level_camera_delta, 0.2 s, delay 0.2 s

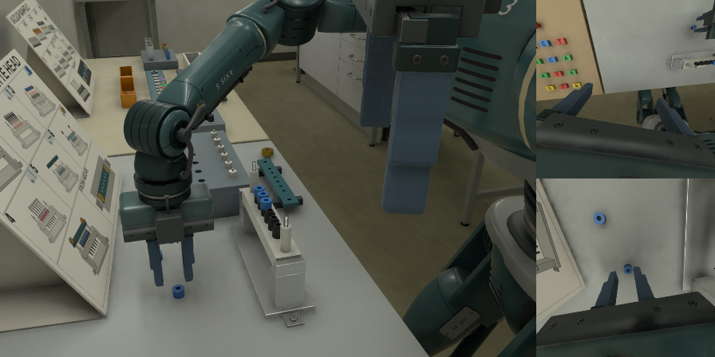R -127 419 540, 0 100 0, 96 0 26, 28. L 73 117 277, 0 100 0, 7 0 100, 110. Base. Camera 458, 0 46 89, 100 0 0

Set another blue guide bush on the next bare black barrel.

R504515499500500500500 L500500500
